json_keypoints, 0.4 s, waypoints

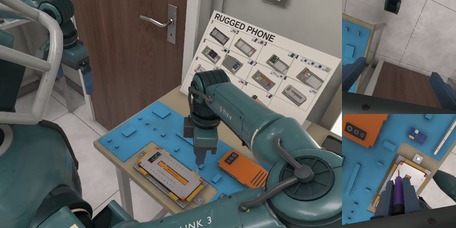R 394 -164 955, 0 0 -100, -75 -67 0, 14. L 318 239 1004, 1 2 -100, -15 99 2, 110. Base. Camera 15 -400 1495, 55 49 -68, 68 -73 3
{"right": {"points": [393.6, -164.3, 1075.2, 406.7, -152.6, 955.3, 381.0, -175.6, 955.2]}, "left": {"points": [316.9, 236.2, 1123.5, 307.8, 303.2, 1004.9, 327.6, 174.7, 1002.1]}, "base": [0.0, 0.0, 0.000]}

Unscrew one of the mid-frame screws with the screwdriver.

{"right": {"points": [392.6, -164.5, 1067.0, 400.9, -158.2, 947.1, 384.9, -170.2, 947.0]}, "left": {"points": [316.9, 236.2, 1123.4, 307.8, 303.2, 1004.8, 327.6, 174.7, 1002.0]}, "base": [-0.1, -0.2, 0.000]}
